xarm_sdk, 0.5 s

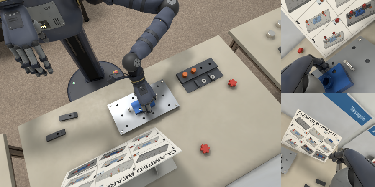R 438 54 403, 0 0 -100, 100 0 0, 96, tips 15 -12 123, 21 106 124, 4 106 125, -13 107 122, -28 104 102. L 531 304 42, 0 1 -100, -98 -19 0, 50, tips 15 -12 124, 23 -78 126, 6 -78 125, -10 -42 56, -22 -42 51. Base. Camera 826 253 825, -41 6 -91, 26 96 -5
right.set_servo_cartesian([437.8, 54.0, 403.1, -180.0, 0.0, 90.0])
right.set_gripper_position(850)
right.move_thumb(14.9, -11.9, 123.1)
right.move_index(21.1, 105.6, 124.2)
right.move_middle(3.9, 106.2, 125.3)
right.move_ring(-12.6, 106.7, 121.6)
right.move_little(-28.2, 104.4, 102.2)
left.set_servo_cartesian([530.9, 304.4, 42.3, -179.7, 0.8, -79.0])
left.set_gripper_position(447)
left.move_thumb(15.4, -12.5, 124.3)
left.move_index(23.5, -77.9, 125.5)
left.move_middle(6.4, -78.0, 125.2)
left.move_ring(-10.1, -42.5, 56.0)
left.move_little(-21.7, -41.7, 51.2)
base.move(0.0, 0.0, 0.0)

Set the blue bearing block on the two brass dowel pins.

right.set_servo_cartesian([437.6, 54.1, 403.3, -180.0, 0.0, 90.0])
left.set_servo_cartesian([530.8, 305.2, 57.0, -179.8, 0.8, -79.1])
left.set_gripper_position(524)
left.move_thumb(15.4, -7.1, 124.5)
left.move_index(23.8, -82.7, 125.7)
left.move_middle(6.5, -82.8, 125.6)
left.move_ring(-10.2, -42.7, 55.6)
left.move_little(-21.0, -40.8, 52.1)
